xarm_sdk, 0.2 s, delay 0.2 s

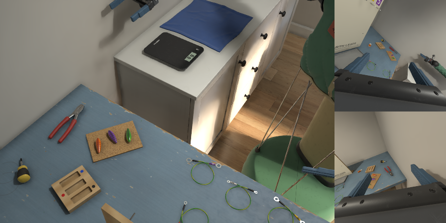R 726 -444 273, 90 37 -22, 37 -93 -6, 110. L 587 378 296, 73 -65 -19, -53 -72 44, 110. Camera 950 540 910, -24 -60 -76, -93 37 0
right.set_servo_cartesian([725.9, -444.4, 272.7, -165.0, -76.7, 7.2])
right.set_gripper_position(850)
left.set_servo_cartesian([587.0, 377.7, 296.2, 113.7, -61.4, 27.1])
left.set_gripper_position(850)

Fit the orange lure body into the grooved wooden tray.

right.set_servo_cartesian([722.6, -433.6, 269.2, -168.6, -77.9, 12.2])
left.set_servo_cartesian([587.3, 377.4, 296.1, 113.7, -61.4, 27.1])
